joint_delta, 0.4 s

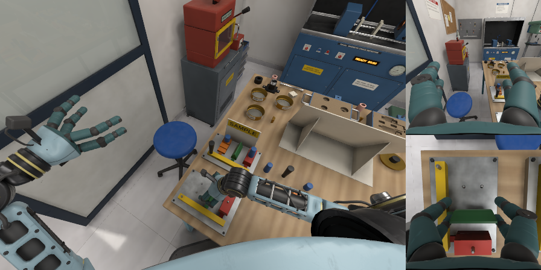R joints -3 39 -47 118 20 -64 98, 330 -100 68, 27 27 -92, 71 -70 0, 73, tips 19 -45 131, 19 45 131, -19 45 131, -19 -46 131. L joints -5 -8 20 143 -116 78 -134, 448 158 450, 73 -68 -7, -68 -73 -2, 112, tips 19 66 131, 19 -66 131, -19 -66 131, -19 66 131. Torso joints 908. Base. Camera 123 -18 749, 57 -14 -81, -24 -97 0

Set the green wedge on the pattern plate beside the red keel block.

R498491495475493519495501t500500500i500500500m500484500r500517500 B500500500
